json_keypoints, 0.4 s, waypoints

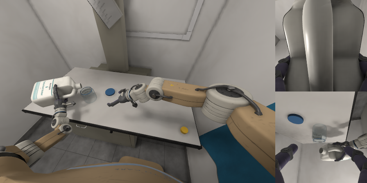R 424 229 1029, 24 75 -62, -95 31 0, 92, tips 0 -55 146, 0 54 147. L 438 654 988, 81 53 24, 20 14 -97, 111, tips 0 69 144, 0 -58 148. Camera 96 21 1473, 67 13 -73, 19 -98 0
{"right": {"points": [394.9, 138.7, 1103.4, 476.9, 211.7, 1029.4, 370.3, 245.9, 1029.6], "thumb": [0.0, -54.7, 146.3], "index": [0.0, 53.8, 146.5]}, "left": {"points": [340.2, 591.1, 959.1, 450.7, 663.6, 924.0, 425.1, 645.2, 1051.6], "thumb": [0.0, 69.5, 144.4], "index": [0.0, -58.5, 148.4]}}

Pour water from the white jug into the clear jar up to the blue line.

{"right": {"points": [394.8, 138.7, 1103.6, 477.0, 211.5, 1029.5, 370.0, 245.9, 1029.8], "thumb": [0.0, -54.9, 146.3], "index": [0.0, 53.6, 146.5]}, "left": {"points": [340.0, 591.1, 962.9, 448.7, 663.2, 935.4, 427.0, 645.2, 1048.2], "thumb": [0.0, 25.4, 146.9], "index": [0.0, 1.2, 136.3]}}
